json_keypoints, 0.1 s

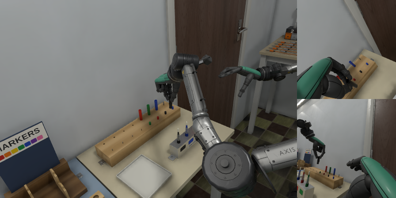R 489 -128 141, 31 79 -53, 69 19 70, 96, tips 15 -12 123, 21 106 124, 4 106 125, -13 107 122, -28 104 102. L 591 169 184, 8 -2 -100, -95 31 -9, 4, tips 15 -37 124, 24 -58 126, 6 -54 125, -10 -41 58, -22 -42 52. Base. Camera 114 709 610, 64 -57 -51, -70 -70 -10
{"right": {"points": [451.4, -222.6, 204.0, 448.5, -138.6, 100.5, 528.8, -116.5, 181.2], "thumb": [15.0, -12.1, 123.1], "index": [21.1, 105.7, 124.2], "middle": [4.0, 106.4, 125.3], "ring": [-12.5, 106.7, 121.6], "little": [-28.1, 104.4, 102.2]}, "left": {"points": [580.7, 172.3, 303.9, 579.3, 173.0, 183.3, 601.7, 165.7, 185.3], "thumb": [14.9, -37.2, 124.5], "index": [23.7, -57.6, 125.6], "middle": [6.4, -54.0, 125.2], "ring": [-9.6, -41.4, 57.8], "little": [-21.9, -41.5, 52.2]}, "base": [0.0, 0.0, 0.000]}

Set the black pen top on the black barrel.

{"right": {"points": [451.2, -222.3, 204.0, 448.4, -138.4, 100.5, 528.6, -116.2, 181.2], "thumb": [14.9, -12.0, 123.1], "index": [21.1, 105.6, 124.3], "ring": [-12.6, 106.7, 121.6]}, "left": {"points": [540.5, 204.4, 311.6, 539.9, 205.0, 191.2, 558.6, 198.1, 192.7], "thumb": [15.7, -44.6, 122.2], "index": [22.6, -52.3, 123.9], "middle": [6.1, -50.7, 123.4], "ring": [-9.6, -41.5, 57.7], "little": [-21.4, -40.7, 52.9]}, "base": [-0.1, 0.0, 0.000]}
